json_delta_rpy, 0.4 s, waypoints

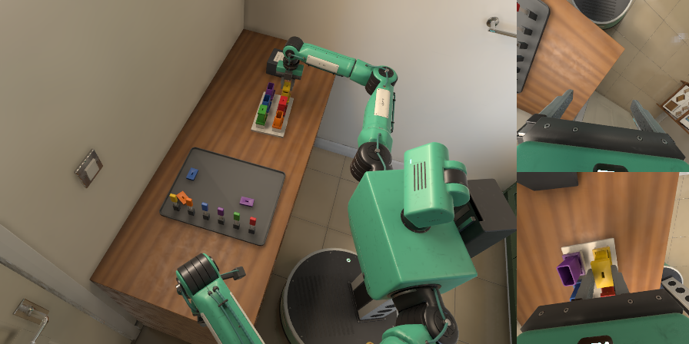R 237 -819 936, 0 -1 -100, -94 34 0, 31. L 617 117 1092, 0 0 -100, 0 100 0, 110. Base. Camera 558 349 2052, -11 -54 -84, -99 11 6

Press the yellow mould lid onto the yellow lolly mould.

{"right": {"position": {"x": -0.9, "y": 0.6, "z": -11.8}, "rotation": {"roll": 0.3, "pitch": 0.3, "yaw": 0.0}, "grip": 0.19}, "left": {"position": {"x": -0.2, "y": 0.3, "z": 0.1}, "rotation": {"roll": -0.1, "pitch": -0.1, "yaw": 0.0}}}
